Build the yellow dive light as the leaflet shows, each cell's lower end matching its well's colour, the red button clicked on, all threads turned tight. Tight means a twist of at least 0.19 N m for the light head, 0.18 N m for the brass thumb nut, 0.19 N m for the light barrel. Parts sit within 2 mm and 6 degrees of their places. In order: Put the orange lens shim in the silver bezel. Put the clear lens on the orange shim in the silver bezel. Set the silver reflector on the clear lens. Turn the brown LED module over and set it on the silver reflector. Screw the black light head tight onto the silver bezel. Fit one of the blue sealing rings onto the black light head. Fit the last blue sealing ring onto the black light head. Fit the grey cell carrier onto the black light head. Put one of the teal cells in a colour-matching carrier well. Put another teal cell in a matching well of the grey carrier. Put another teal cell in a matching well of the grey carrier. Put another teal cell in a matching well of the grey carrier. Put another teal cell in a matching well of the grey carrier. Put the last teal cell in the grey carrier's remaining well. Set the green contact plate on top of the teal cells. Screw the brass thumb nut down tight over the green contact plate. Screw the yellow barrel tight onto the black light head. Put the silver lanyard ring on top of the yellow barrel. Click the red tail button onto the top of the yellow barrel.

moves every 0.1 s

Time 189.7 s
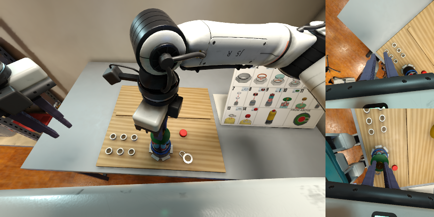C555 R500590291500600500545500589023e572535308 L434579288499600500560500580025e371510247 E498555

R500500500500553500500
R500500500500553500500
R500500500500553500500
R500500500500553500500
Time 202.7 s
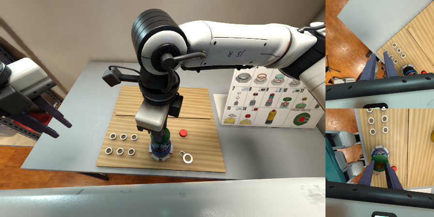C555 R500590291500600500526500597034e573535308 L433579288499600500560500580025e371510247 E498555

hold
hold
R500500500500501499478
hold
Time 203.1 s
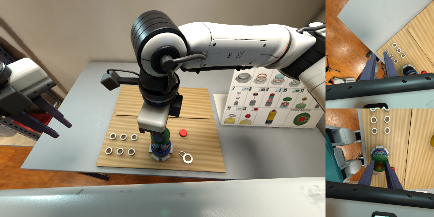C555 R500590291500600500523500597034e572535308 L433579288499600500560500580025e371510247 E498555

R500499500500500500500
hold
R500500500
hold
hold
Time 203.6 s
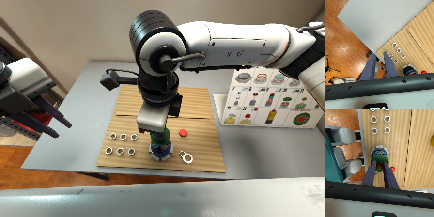C555 R500590291500600500523500597023e572535308 L434579288499600500560500580025e371510247 E498555

hold
R500500500500522500500
R500500500500544500500
R500500500500551500500
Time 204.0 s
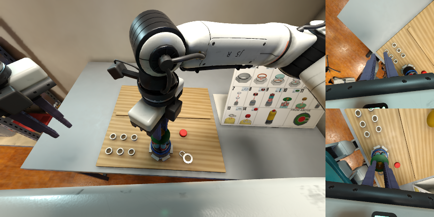C555 R500590291500600500561500579023e572534308 L433579288499600500560500580025e371510247 E498555

R500500500500552501500
R500500500500552501500
R500500500500552500500
R500500500500552500500e503493500
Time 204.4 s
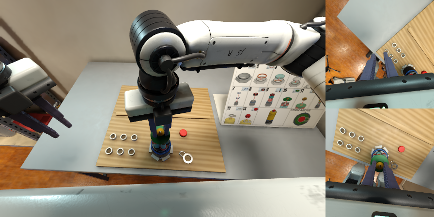C555 R500590291500600500599500511023e572533308 L433579288499600500560500580025e371510247 E498555

R500500500500552501500
R500500500500552501500
R500500500500551501500
R500500500500551501500
